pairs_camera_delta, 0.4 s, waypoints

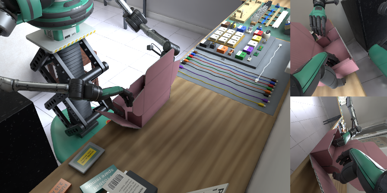R -83 48 981, 55 73 40, 55 -68 48, 32, tips 15 23 124, 21 70 126, 3 70 125, -12 71 122, -28 72 109. L 34 -26 1168, -10 73 68, 52 -55 66, 47, tips 15 -14 125, 21 -78 125, 4 -76 124, -13 -79 121, -28 -82 110. Base. Camera 1535, 2 -74 -67

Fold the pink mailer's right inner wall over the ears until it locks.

R: position x=-28 y=-18 z=-38 rotation rx=+15.3 ry=-0.5 rz=+8.6 grip=-1 thumb thumb_x=+0 thumb_y=+0 thumb_z=+0 index index_x=+0 index_y=+0 index_z=+0 middle middle_x=+0 middle_y=+0 middle_z=+0 ring ring_x=+0 ring_y=+0 ring_z=+0 little little_x=+0 little_y=+0 little_z=+0 | L: position x=+0 y=+8 z=+10 rotation rx=+1.7 ry=+0.1 rz=-0.2 grip=+7 thumb thumb_x=+0 thumb_y=+1 thumb_z=+0 index index_x=+0 index_y=-5 index_z=+1 middle middle_x=-2 middle_y=-11 middle_z=+4 ring ring_x=+0 ring_y=+0 ring_z=+0 little little_x=+0 little_y=+0 little_z=+0 | base forward=+0 left=+0 turn_left=+0.0
